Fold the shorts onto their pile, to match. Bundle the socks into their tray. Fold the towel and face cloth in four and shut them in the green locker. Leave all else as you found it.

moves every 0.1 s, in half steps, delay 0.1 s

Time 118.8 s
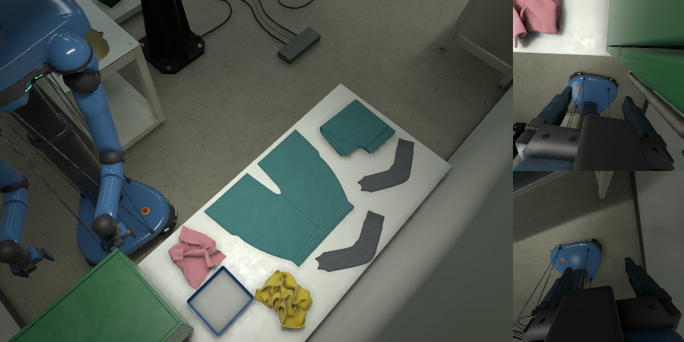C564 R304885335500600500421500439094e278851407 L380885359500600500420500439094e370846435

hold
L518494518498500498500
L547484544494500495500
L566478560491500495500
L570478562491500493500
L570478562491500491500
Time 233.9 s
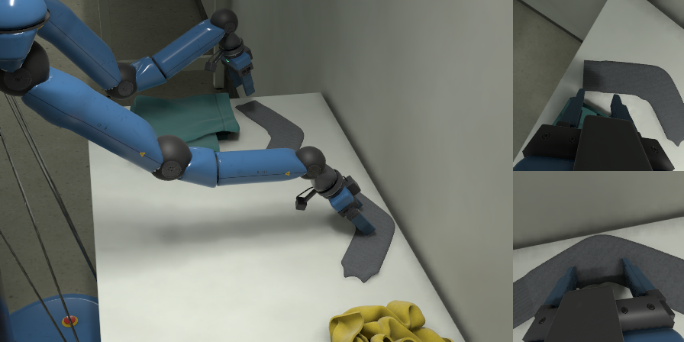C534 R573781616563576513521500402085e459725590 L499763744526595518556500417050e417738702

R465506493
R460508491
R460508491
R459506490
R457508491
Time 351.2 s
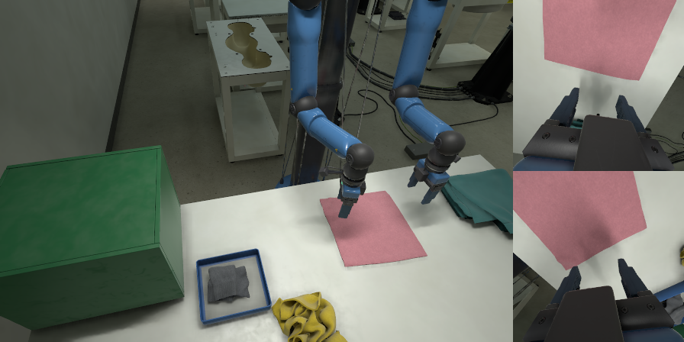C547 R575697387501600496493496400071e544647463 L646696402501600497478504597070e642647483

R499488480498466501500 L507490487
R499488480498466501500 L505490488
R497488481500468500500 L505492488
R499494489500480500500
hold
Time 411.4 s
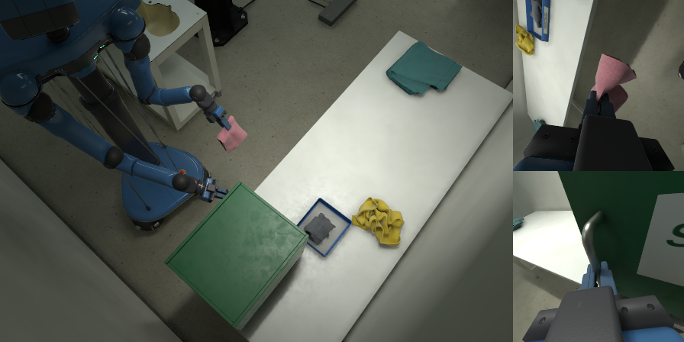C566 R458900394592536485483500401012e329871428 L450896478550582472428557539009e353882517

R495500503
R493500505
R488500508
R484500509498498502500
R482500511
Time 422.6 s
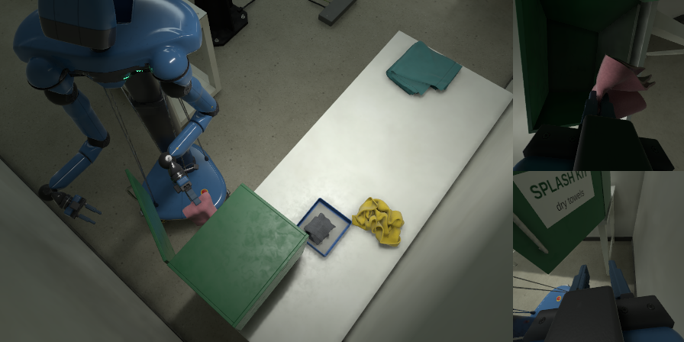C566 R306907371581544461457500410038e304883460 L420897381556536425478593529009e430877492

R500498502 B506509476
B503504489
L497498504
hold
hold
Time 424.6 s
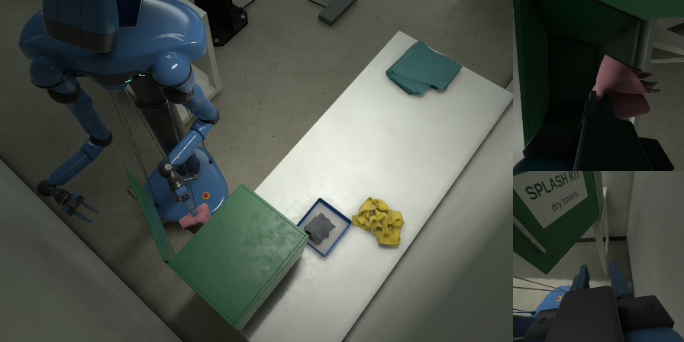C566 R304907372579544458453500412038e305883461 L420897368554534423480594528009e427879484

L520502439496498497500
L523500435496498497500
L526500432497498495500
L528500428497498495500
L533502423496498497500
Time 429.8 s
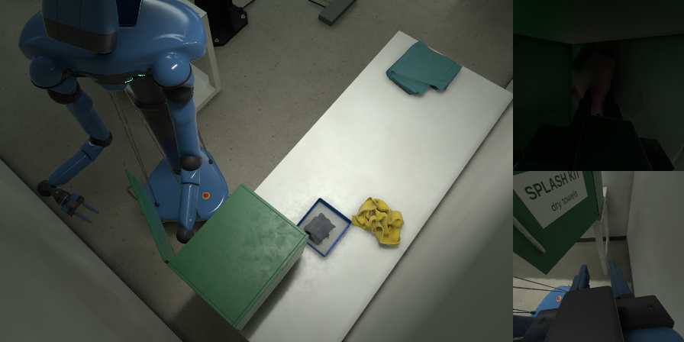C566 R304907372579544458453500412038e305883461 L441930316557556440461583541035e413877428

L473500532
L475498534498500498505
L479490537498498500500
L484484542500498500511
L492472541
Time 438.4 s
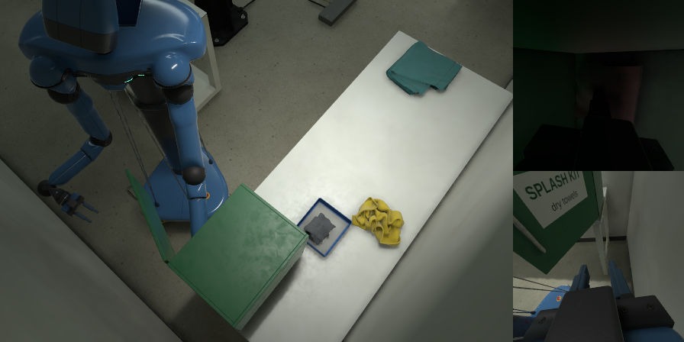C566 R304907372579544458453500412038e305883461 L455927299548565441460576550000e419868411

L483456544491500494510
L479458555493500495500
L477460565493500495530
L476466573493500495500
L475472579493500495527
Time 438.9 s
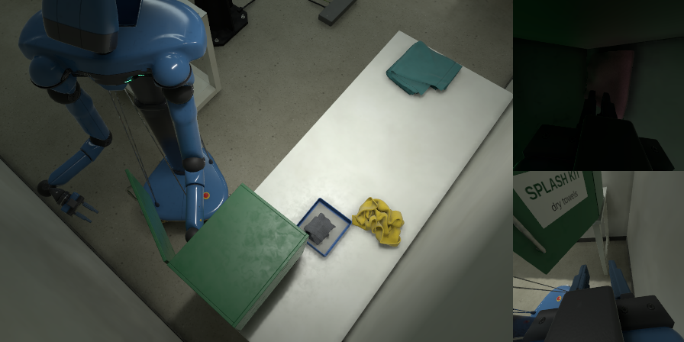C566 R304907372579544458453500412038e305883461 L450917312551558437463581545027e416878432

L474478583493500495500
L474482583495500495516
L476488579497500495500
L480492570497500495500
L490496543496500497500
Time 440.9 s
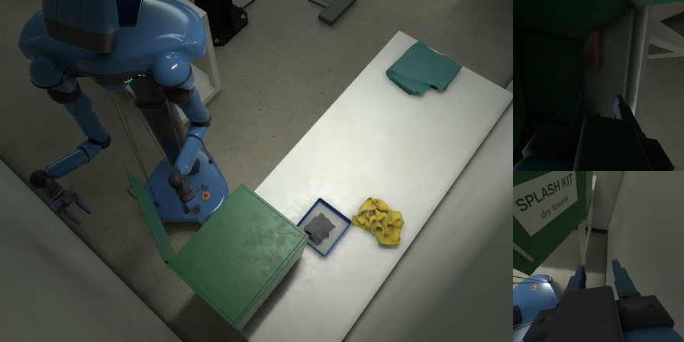C566 R305879362558561446456468416050e303883456 L427903364547550427473586542060e421880483

R505444476487502526500 L474448499502516500500
R505444476487504526500 L469432490504518501500
R503446474487504526500 L465420483504518503500
R503450474486502528500 L464414477504518503500
R505450474488502528500 L466414475504518501500
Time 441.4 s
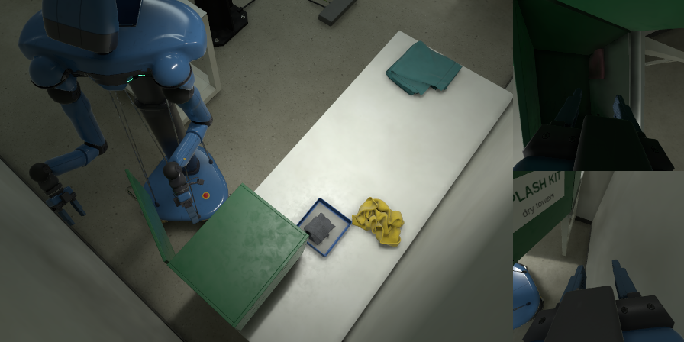C566 R306864356539566436465447423050e301882446 L418884361534553422479585549060e420881478

R505452476489504526500 L468418473502520500500
R505454476487504526500 L473424472502520500500
R507456477487502526500 L477430471504518503500
R506460479489502524500 L481434472502518502500
R506464481490502522500 L481438472502518500500
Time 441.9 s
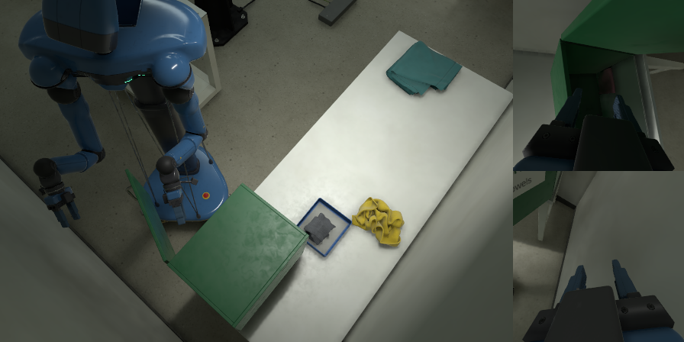C566 R307853350522567429477433430050e302879436 L411865354520555419487583554060e414883460

R506466481490502522500 L483440470502516500500
R504468480490502520500 L485446471502516500500
R505472483490502518500 L485450471502516500500
R505476485490502518500 L487452473502514500500
R505478487490502518500 L489454473502512500500
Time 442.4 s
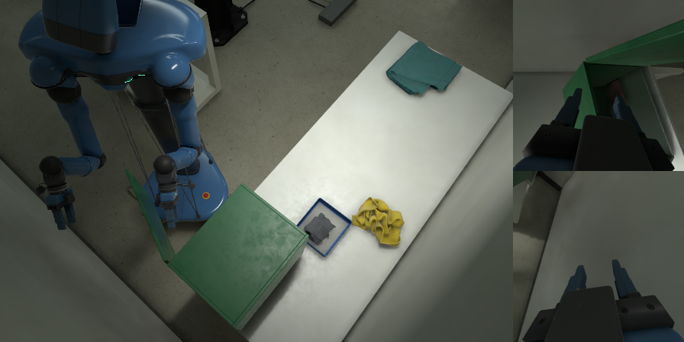C566 R309844344506562422491422438050e306877429 L406848346506557418496582557060e410880438

R505478487493502517500 L491456472502512500500
R505480487493502515500 L493460474502512500500
R503490493 L495476485502508500500
hold
R500498502500500502500 L500498500
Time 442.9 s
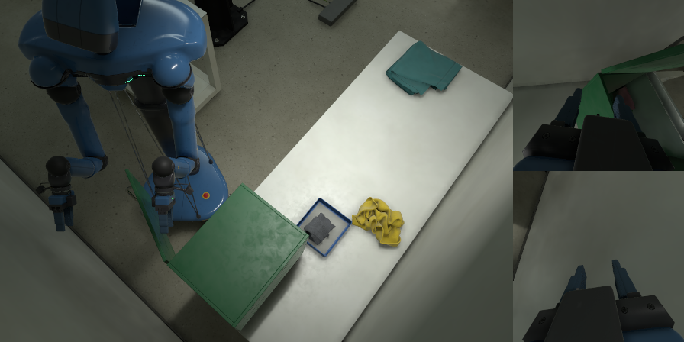C566 R310840341499558419499419442050e308876427 L405840340499559419501581559060e410876426

hold
L500498502
hold
hold
B499501501
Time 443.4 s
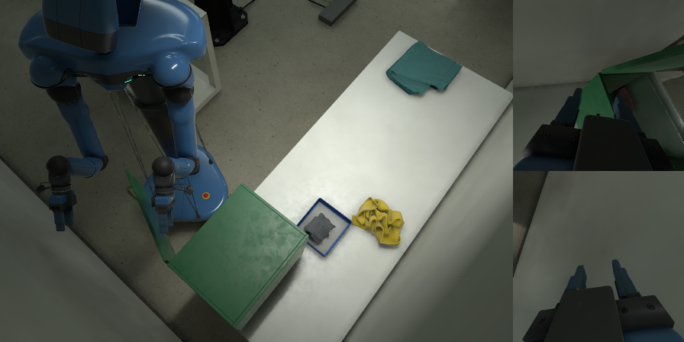C566 R310840342499558419500419442050e308876427 L405840340499559419501581559060e410876426

R500500500 B496505502
B492512505
B487518508
B483523511
B479527513
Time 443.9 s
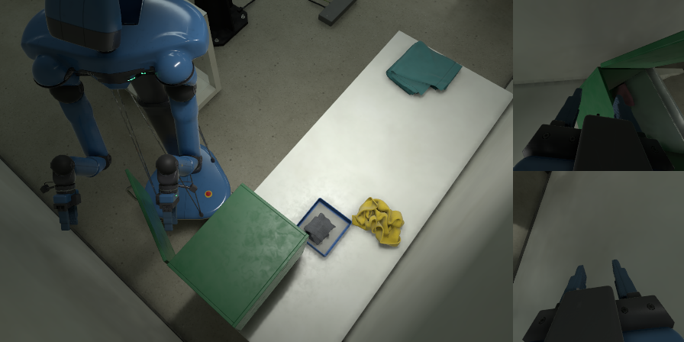C566 R318841344501558419500419442050e317876431 L412840345501559419500581559060e419876432

B476532515
B474535516
B472537517
B470539518
B469541519
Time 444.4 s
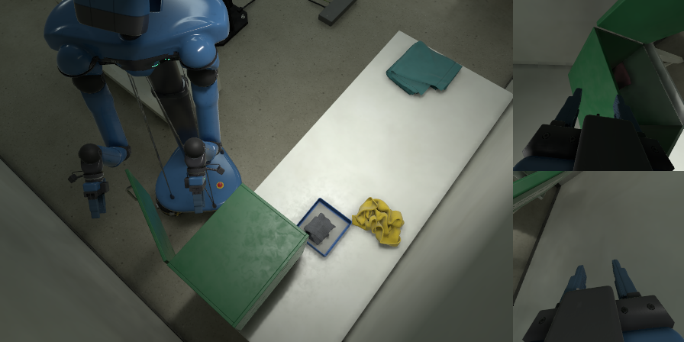C566 R349840358506558419505419442050e340876444 L443840365506559419496581558060e441876451

B469541519
B470540519
B471538518
B473536517
B475533516
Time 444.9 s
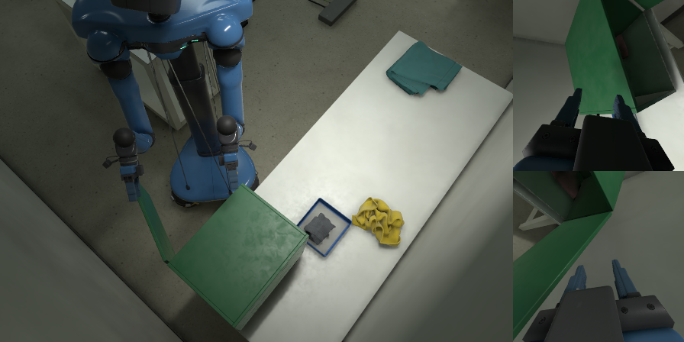C566 R380840375512558420509419442050e365876459 L474840389512558420491581558060e465876474

B479529514
B482524511
B486519509
B490514506
B494508504
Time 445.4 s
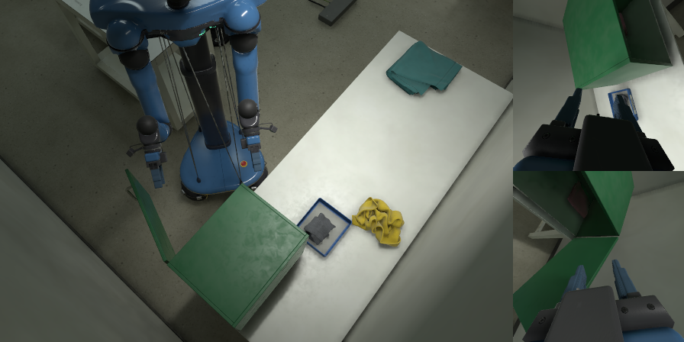C566 R397840385515558420511419443050e378876468 L490840403515558420489581557060e478876487

B498504503
B502506507
B506515516
R504500499500500500500 B508525526
B510534534
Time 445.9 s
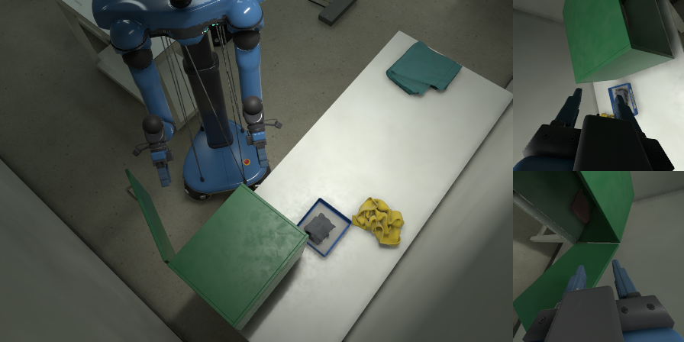C566 R408840383520558421513419443050e388876466 L501840406520558421487581557060e487876490

B511542542
B513549550
B514554556
B515558560
B516562564
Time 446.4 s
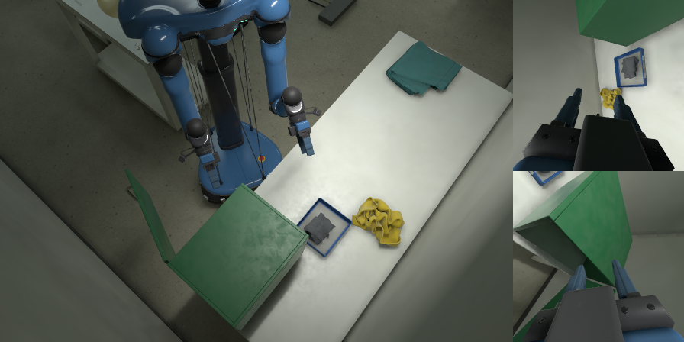C566 R462840383533558426523419447050e430876461 L549840421533559426477581554060e523876504

B517564566
B517565567
B516565567
B516563564
B515558560
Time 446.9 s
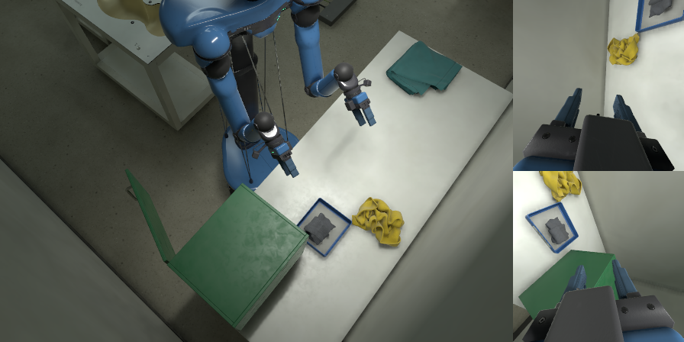C566 R536840399550558436536419454050e485876467 L610840458550559437463581546060e563876531

B514553556
B513548550
B512541542
B509533534
B507525526
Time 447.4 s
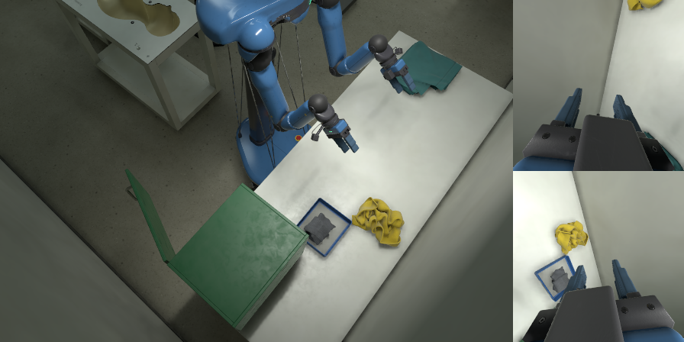C566 R587840424561558447544419462050e522876479 L649840496561559447455581538060e587876556

B505516517
B502506508
hold
hold
hold
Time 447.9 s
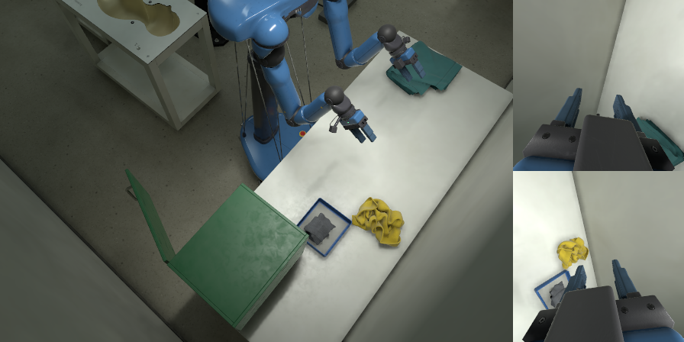C566 R596840430564558450546419464050e527876482 L655840505564558450454581536060e590876561

hold
hold
hold
hold
hold
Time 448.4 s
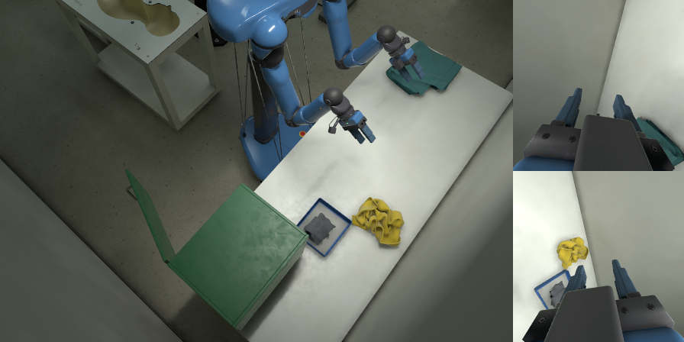C566 R597840431564558450546419464050e528876482 L656840505564559450454581536060e590876561

hold
R501520484504500503520 L494514480502508500510
R504542468507500507500 L489530461506514503500
R504554458506500509500 L485538450507518505500
R503558454506498509500 L484538446505520505500
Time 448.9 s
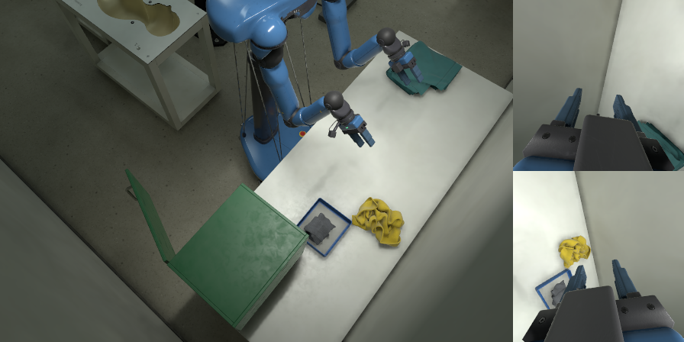C566 R597848424561563452549422461058e525877480 L653845498558561446456579543066e589876561

R502562447508498512500 L479544441507522505500
R503568444510500512500 L478548437507522503500
R503572442510500512500 L477550432507524505500
R504576440511500514500 L475552430509528506500
R504578438511500514500 L475554428509528506500
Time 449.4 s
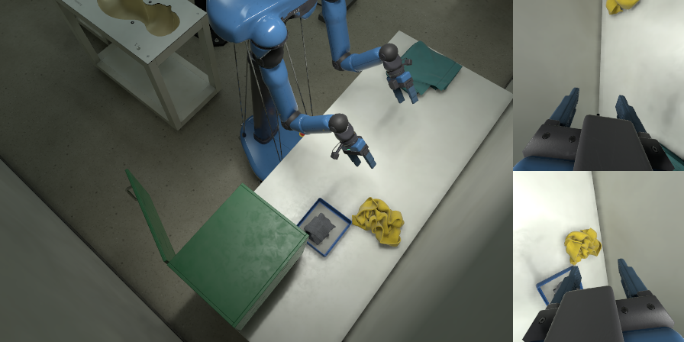C566 R598867409553574459559433455070e524876476 L647859480542568440464573558070e587876558

R506578438509498514500 L477554428509526506500
R503574442509498514500 L477550430507526505500
R503568444509500514500 L478546437507526505500
R502562449508500512500 L479542443507522505500
R503556456506500509500 L482540448507520503500
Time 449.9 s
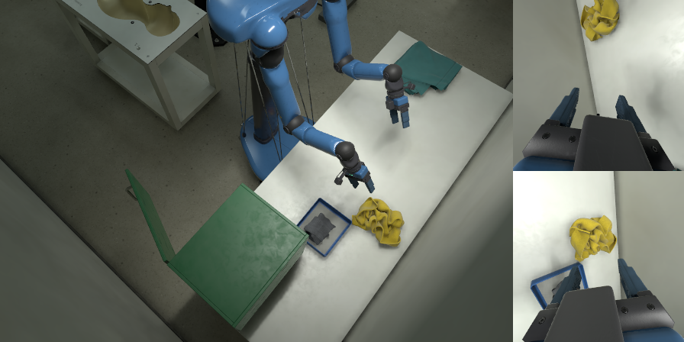C566 R599886394544583467567445450070e527872467 L641872463525575438475567570070e589873552

R502550458506500509500 L485534452506518503500
R503544464506500509500 L485530460503516505500
R502524480 L490516478502510502500
R499506494 L497504495
hold
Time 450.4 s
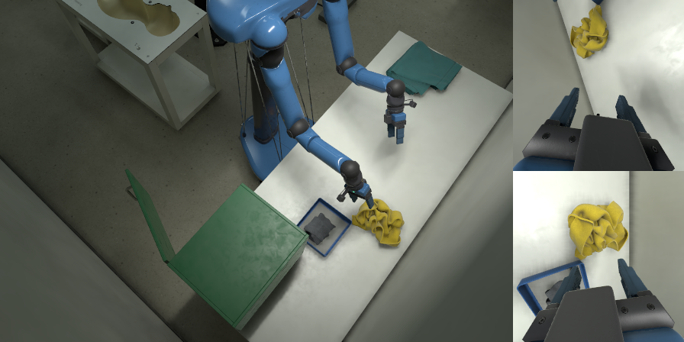C566 R600897385538588471570452447070e530868462 L638880452514578439483563576070e590871548

hold
hold
hold
R514504511499492506497
R524506523496486511500
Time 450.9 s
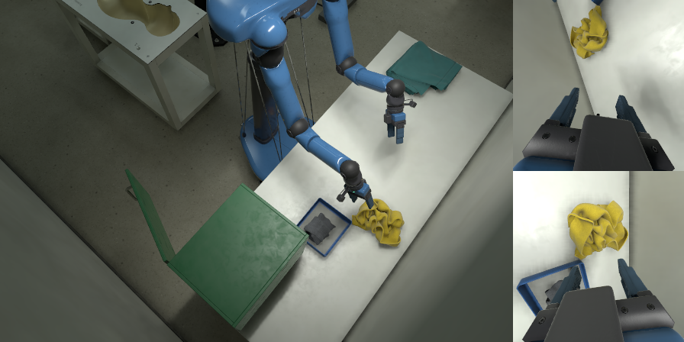C566 R600897385538588471571452448070e530868462 L638879453514578439483563576070e590871548

R529508528495484513500
R529510530495482513490
R529516528493480515500
R530520526493478517494
R528526522494476519500
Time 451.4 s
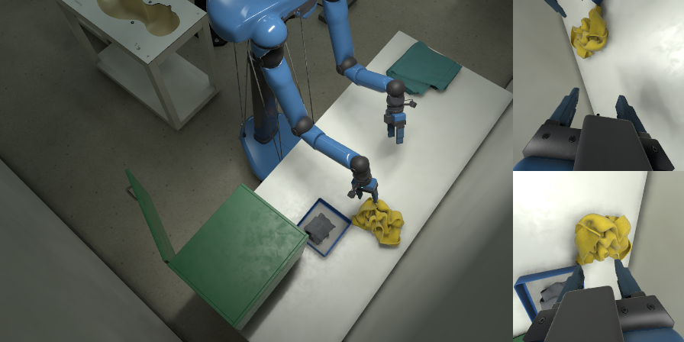C566 R608901393531591472585461464052e536866464 L638879453514578439483563576070e590871548

R529530518494474519494
R528534516492474519500
R524536513492474521500 L500500500
R519538506492474521500
R516538501492474519500
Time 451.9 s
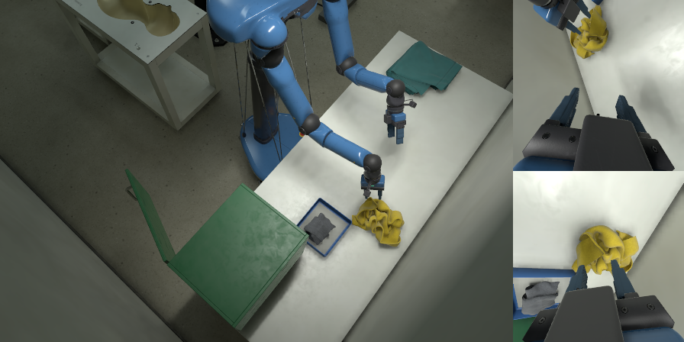C566 R616912397518594472597479492046e544862464 L638880453514578439483563576070e590871548

R513538496493480515500
R510538492496488509497
R506540489499494504497
R507540487498498500497
R505540487
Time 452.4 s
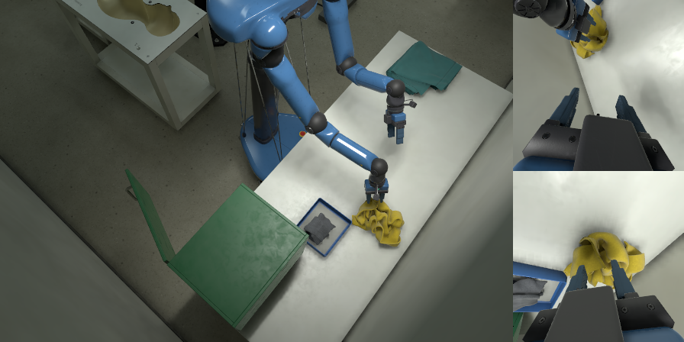C566 R619923395513595471599487503043e549856461 L638880452514578439483563576070e590871548

R505536487500500500500
R502522492
hold
hold
hold
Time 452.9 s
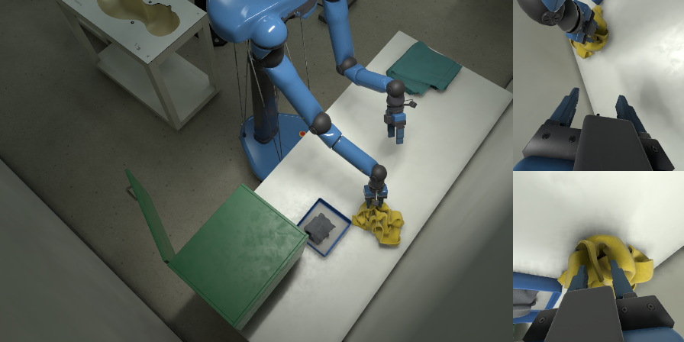C566 R619928393513595471599487503043e551853459 L638880452514578439483563576070e590871548

hold
hold
hold
R500498502
R500498502
hold
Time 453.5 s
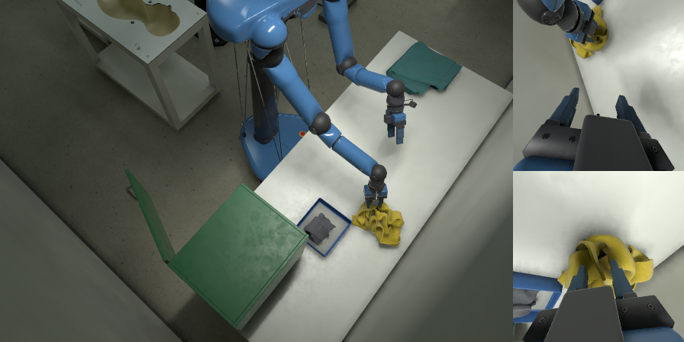C566 R619928393513595471599487503043e551853459 L638880452514578439483563576070e590871548

hold
R498500500500500500487
R498500500500502500473
hold
R500500500
hold
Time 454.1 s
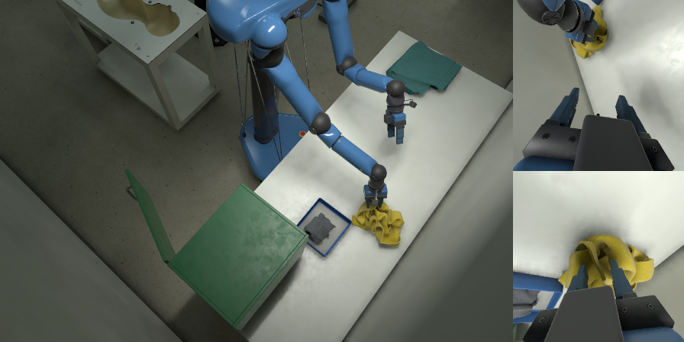C566 R619928393513595471599487502036e551853459 L638880452514578439483563576070e590871548

hold
hold
R500498500500500500492
hold
R500500500498500498497
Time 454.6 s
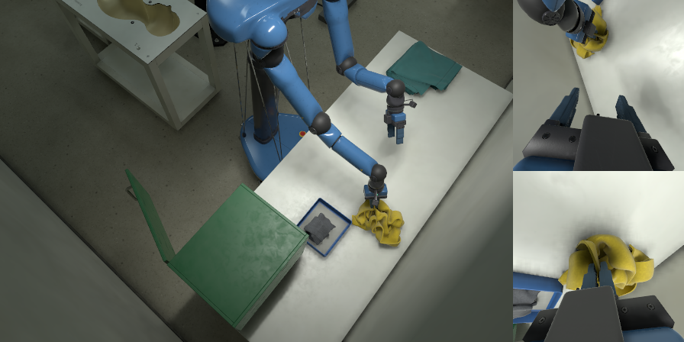C566 R619928393513595471599487502006e551853459 L638880452514578439483563576070e590871548

hold
R498500502500500500504
hold
R500500500500500500495
hold
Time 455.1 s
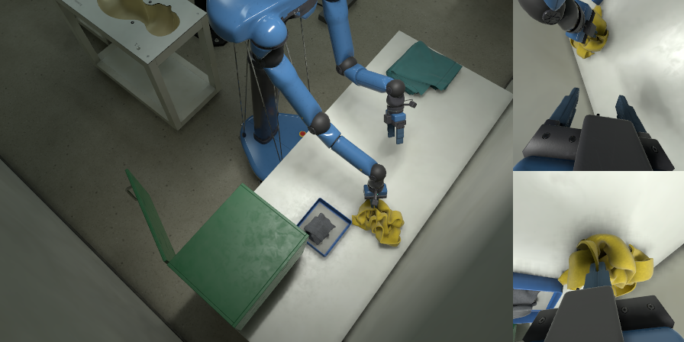C566 R619928393514594470599486502005e551854459 L638880453514578439483563576070e590871548

hold
hold
hold
hold
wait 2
R503476505501502496500 L502496511498500500520
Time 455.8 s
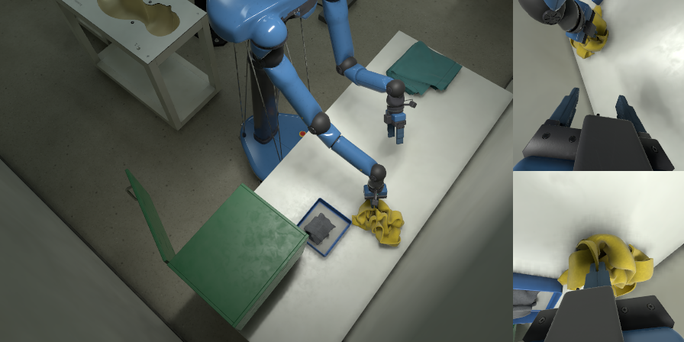C566 R619928393514594470599486502003e551854459 L638880453514578439483563576070e590871548

R504452509500506492500 L504492523494500499500
R504442513498506489500 L504492529494500499500
R506442513498506487500 L504492529494500499500
R506440513500508488500 L502490529492500498500
R508440512500508488500 L502492529492500498500
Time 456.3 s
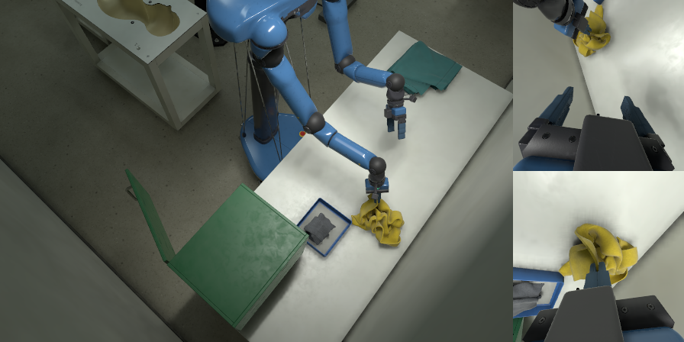C566 R621912396522592468597475496003e545861464 L639877461515573434483568571090e589874554

R508438512498508487500 L504492529492500498500
R508434514499508485500 L506492532492500498500
R509430518501508482500 L506492534492500498500
R511426518505508476500 L503490535492500498500
R510424520507508475500 L503490537492500498500
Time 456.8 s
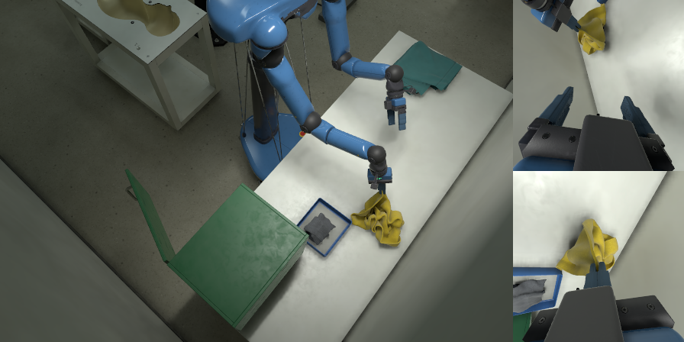C566 R623892401536587467590459488003e542864467 L640875470516568428484574566090e586877562

R510420520507508475500 L503488537491500496500
R512416521505508473500 L503488537491500496500
R512414523506508471500 L505490538490500498500
R511412525506508471500 L505488540490500498500
R513410527506508469500 L502488541490500498500
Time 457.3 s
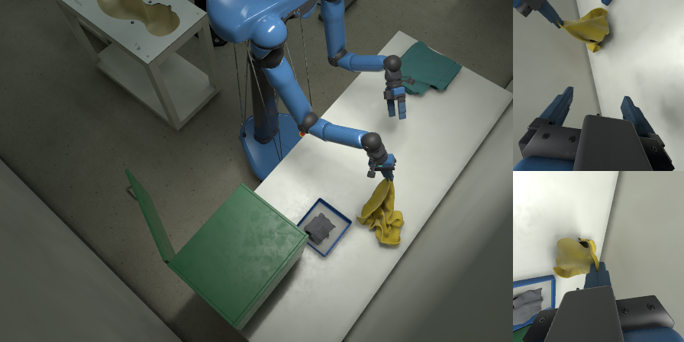C566 R626869407556577468575437479003e541866468 L642872481518560422487580559090e582880570

R513408529506508469500 L502488543490500498500
R513406529506508471500 L502488541488500498500
R513406529501506472500 L502488541486500497500
R513408529496506477500 L502488541484500497500
R512410533492506480500 L501486539482500497500
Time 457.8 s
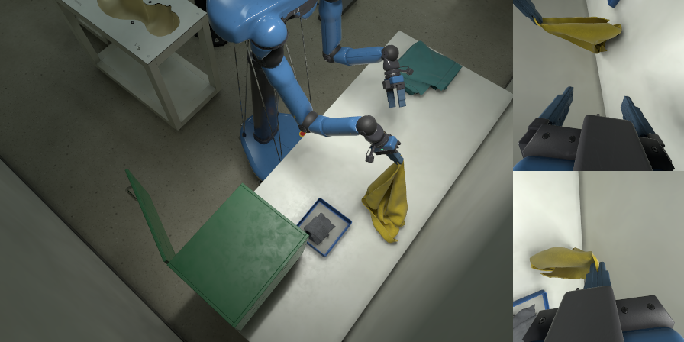C566 R630846414570562466557422473003e543865469 L642869491519550416488586549090e575882579

R512410535490506480500 L501486539482502497500
R512412535490506480500 L501486539482502497500
R512414533491506482500 L501488537482500497500
R510418531491506482500 L499490535484500497500
R507420528491506482500 L499488535485502495500
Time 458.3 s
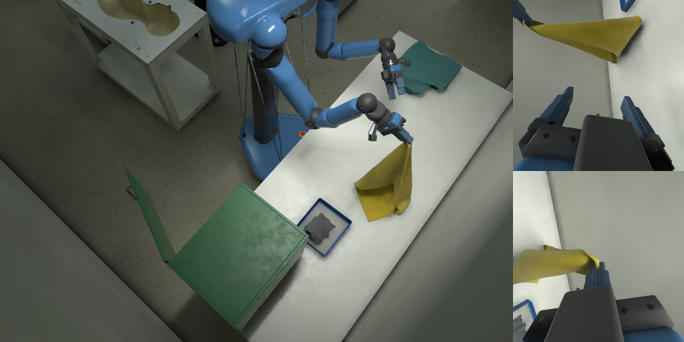C566 R633821424578546456540411478003e549861471 L642865502520535409492594534090e567883585

R505422525491504484500 L498488532485502495500
R504424523491504484500 L498490532484500497500
R502428521491504484500 L498490530486500497500
R503428517491502484500 L499490528486500497500
R501432515491502486500 L499490526486502497500
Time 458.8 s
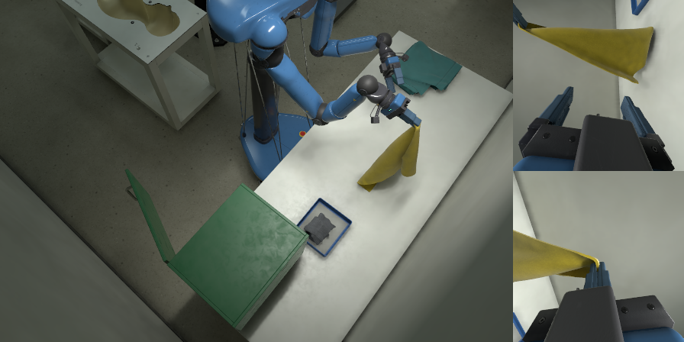C566 R634801430582530451526405485003e557856473 L642862510520521404495598521090e560883588

R501436515491502486500 L497492524488502498500
R502438513492502486500 L497492524488500498500
R500438512492502486500 L497492524488500498500
R498438512492502488500 L497492524490500498500
R498444510492502488500 L496492522490500498500
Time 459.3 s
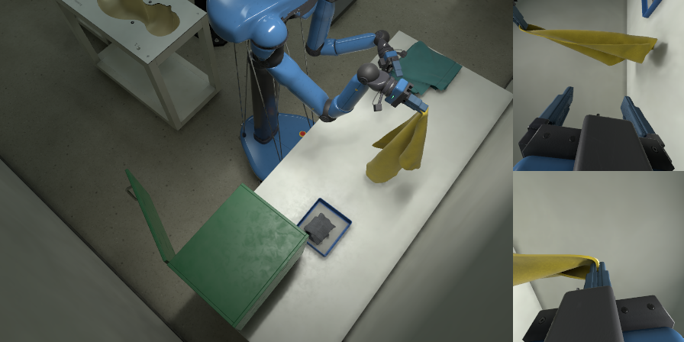C566 R634784433583516447514401492003e563850474 L641860517520510403498599510090e556883588

R499466506 L498494512
L499498504498500500500
hold
hold
hold
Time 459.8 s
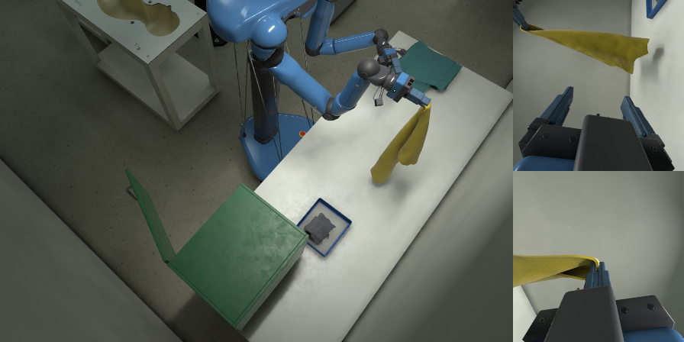C566 R634780434584513447511401493003e564849474 L641859519520507402498600507090e555882588

L500500500
hold
hold
hold
hold
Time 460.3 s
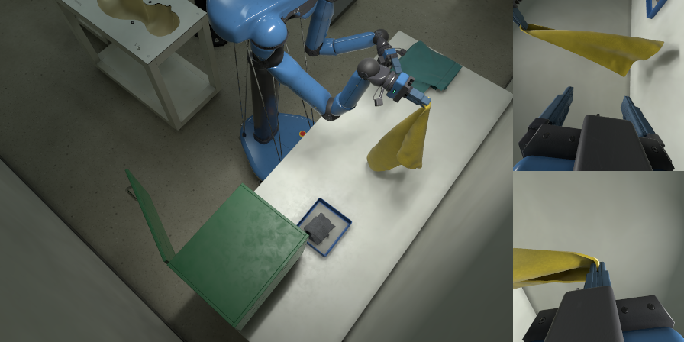C566 R634780434584513447511401493003e564849474 L641860519520507402498600507090e555883588

hold
hold
hold
hold
hold
